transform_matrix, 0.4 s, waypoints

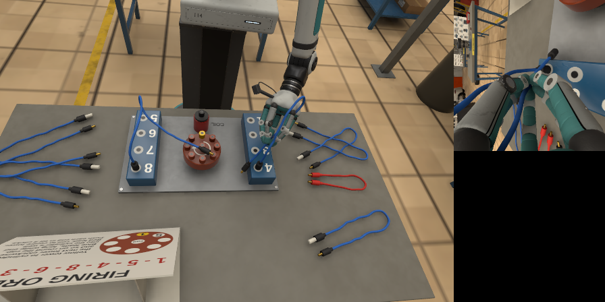R 557 198 951, 78 -30 -54, -23 67 -70, 6, tips 0 -10 148, 11 -3 148, 8 10 148, -6 8 150, -12 -4 148. Base. Camera 988 10 1537, -54 9 -84, -2 99 12
matrix: -0.578 -0.230 0.783 0.557 -0.677 0.671 -0.302 0.198 -0.456 -0.705 -0.543 0.951; gripper: 0.006; thumb: 0.000 -0.010 0.148; index: 0.011 -0.003 0.148; middle: 0.008 0.010 0.148; ring: -0.006 0.008 0.150; little: -0.012 -0.004 0.148
base: 0.000 0.000 0.000

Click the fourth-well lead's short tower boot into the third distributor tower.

matrix: -0.579 -0.229 0.782 0.551 -0.676 0.671 -0.305 0.191 -0.455 -0.705 -0.543 0.959; gripper: 0.000; thumb: 0.000 -0.002 0.147; index: 0.004 -0.001 0.148; middle: 0.001 0.001 0.148; ring: -0.002 0.003 0.148; little: -0.001 0.000 0.148
